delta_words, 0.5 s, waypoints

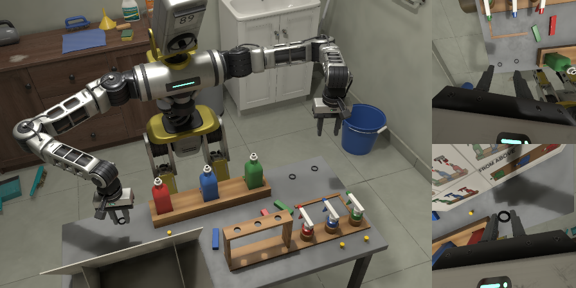R -361 962 733, 1 100 0, -100 1 -8, 26. L 315 820 949, 0 100 0, -100 0 5, 42. Base. Camera 1101, -4 67 74, 100 6 0

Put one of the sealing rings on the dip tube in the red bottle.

R right 79 up 71 away 77 ccw 22 close 3 L right 0 B500500500
